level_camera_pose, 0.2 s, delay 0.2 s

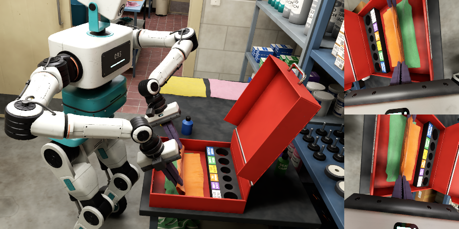R 82 716 770, 51 85 13, 86 -51 -1, 2. L 86 716 972, 49 86 -15, -86 50 2, 2. Base. Camera 780, 4 51 86, 100 -9 0
R521679442551585513586449499002 L522679493549586485414550502002 B500500500

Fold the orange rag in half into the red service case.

R515684443550585513586449499002 L516684493550586485414550502000
